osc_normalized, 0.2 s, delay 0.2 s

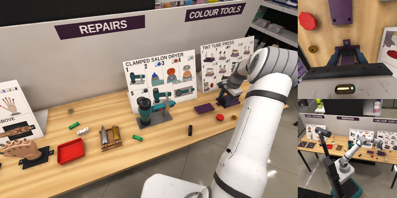R 673 -130 30, 0 0 -100, 82 57 0, 53. Base. Camera 0 170 669, 65 17 -74, 25 -97 0

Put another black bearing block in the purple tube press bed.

[0.000, 0.000, 0.008, 0.000, 0.000, 0.000, -0.22, 0.000, 0.000, 0.000]
